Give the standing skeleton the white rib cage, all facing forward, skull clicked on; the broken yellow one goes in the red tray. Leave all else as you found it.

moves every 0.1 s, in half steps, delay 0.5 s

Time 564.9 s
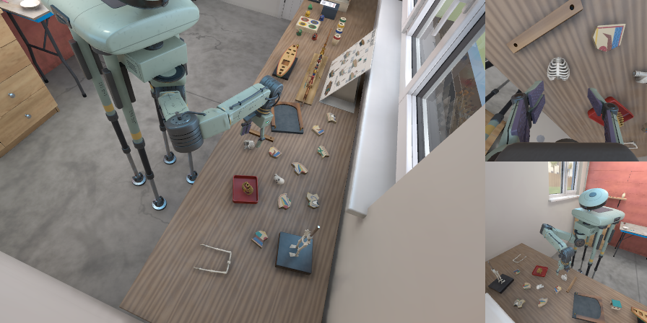C555 R534711430482597486563500422076e478648378

hold
hold
hold
R495526502
R488550500501502498500
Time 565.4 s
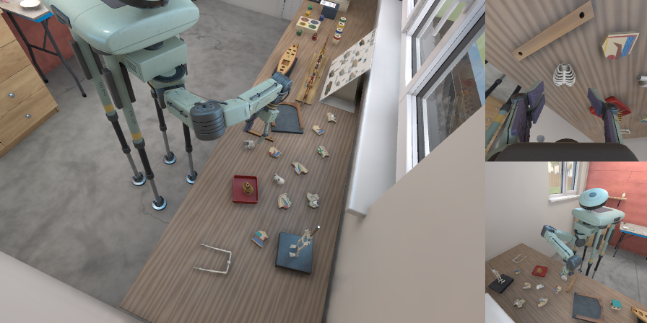C555 R536712435471593477563500422076e491645386

R486556497
R486548492500502500500e495518488
R489538492e495510493
R492528493
R496514495
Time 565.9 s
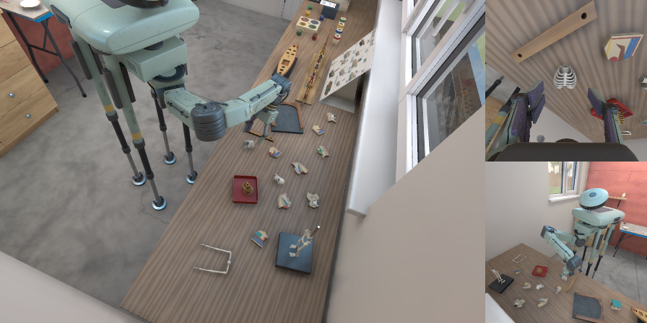C555 R536714436471593476563500422076e492646386

R498504499
hold
R500500500500500500471
hold
hold
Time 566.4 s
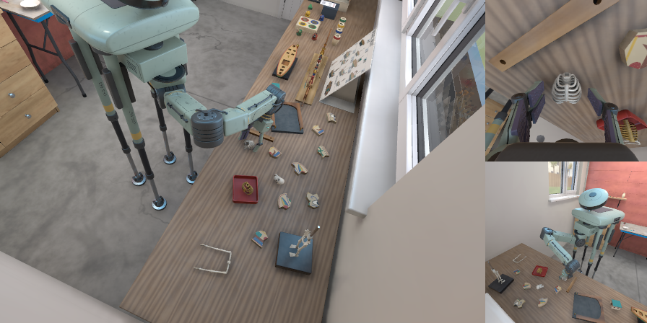C555 R533726434471593477562500421076e491651383

hold
hold
hold
R500494500
R500468500
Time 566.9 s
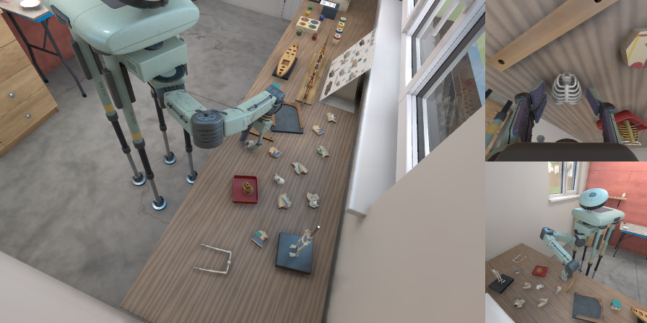C555 R533726434471593477562500421067e491651383

R500442500500500500496
R500452500
hold
hold
hold
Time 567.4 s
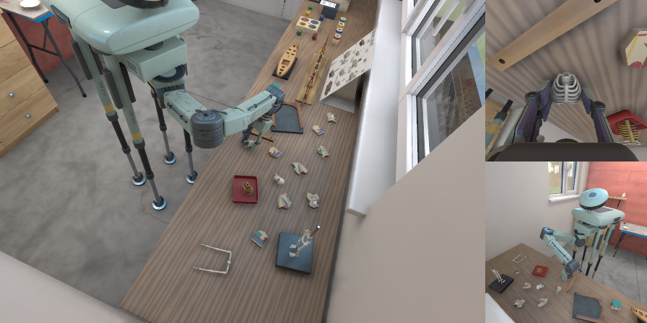C555 R533725434471593477562500421050e491651383

hold
hold
R509494459507508488500e450500475
R518488418516516475500e401508452
R522484393522520469500e378522444
